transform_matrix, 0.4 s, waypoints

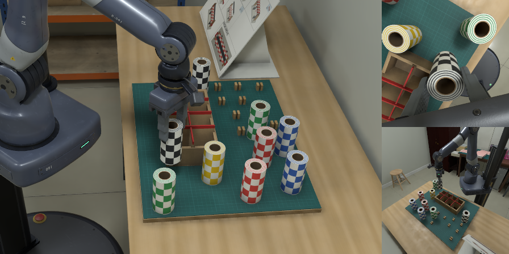R 423 132 1032, 1 0 -100, -1 -100 0, 49. Base. Camera 1031 -662 1861, -44 63 -63, 79 61 6
matrix: 1.000 -0.014 0.008 0.423 -0.014 -1.000 -0.002 0.132 0.008 0.002 -1.000 1.032; gripper: 0.049
base: 0.000 0.000 0.000

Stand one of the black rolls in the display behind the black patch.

matrix: 1.000 -0.009 0.010 0.431 -0.009 -1.000 0.000 0.223 0.010 0.000 -1.000 1.060; gripper: 0.047
base: 0.001 0.000 0.001
